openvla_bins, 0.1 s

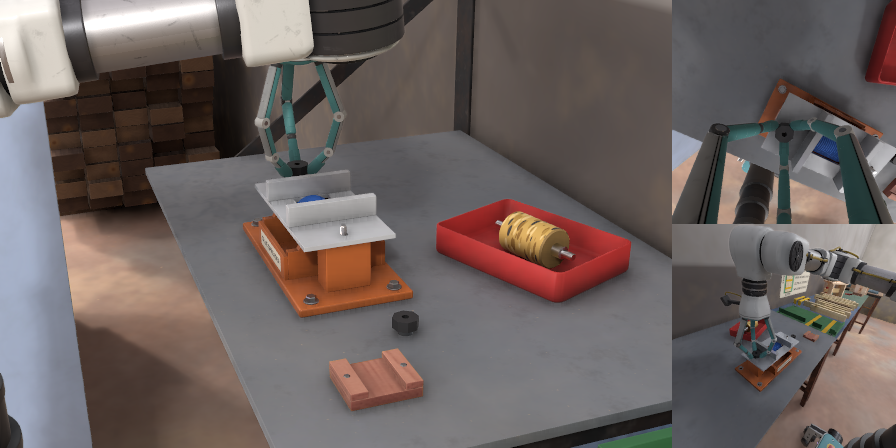R -50 -77 1232, 2 92 38, 28 36 -89, 22, tips 0 -16 198, 14 9 199, -17 10 199. Camera 1297, -2 -92 -38

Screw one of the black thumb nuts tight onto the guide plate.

128 130 128 128 128 128 11 128 128 128 128 128 128 128 128 128
